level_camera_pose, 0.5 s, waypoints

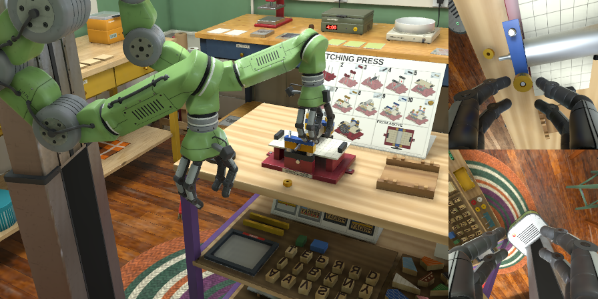R -55 518 873, 0 100 0, -81 0 -59, 48, tips 18 -32 146, 18 32 147, -18 32 146, -18 -32 147. L 238 578 1273, 8 99 -8, 69 0 72, 35, tips 18 25 147, 18 -26 147, -18 -25 146, -18 25 146. Base. Camera 715, -2 43 90, 100 4 0
R486630468500600500419500441048t500500500i500500500m500500500r500500500 L559645568508599492569500572035t500500500i500500500m500500500r500500500 B500500500

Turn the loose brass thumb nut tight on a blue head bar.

Rt500499500 L560645573511599504465500594035
